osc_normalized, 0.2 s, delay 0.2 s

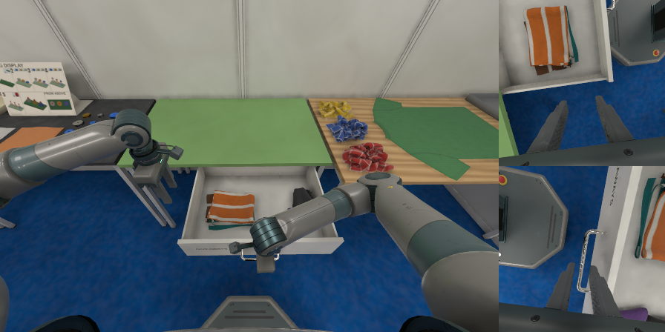R 330 -42 768, 10 0 -100, 99 2 10, 27. L 476 264 953, 1 0 -100, -100 -2 -1, 51. Base. Head 0 48. Camera 134 2 1467, 67 0 -75, 0 -100 0

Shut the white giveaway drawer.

[0.008, 0.000, -0.095, 0.000, 0.000, 0.000, 0.58, 0.000, 0.000, 0.000, 0.000, 0.000, 0.000, 0.20, 0.000, 0.000, 0.000, 0.000, 0.000]
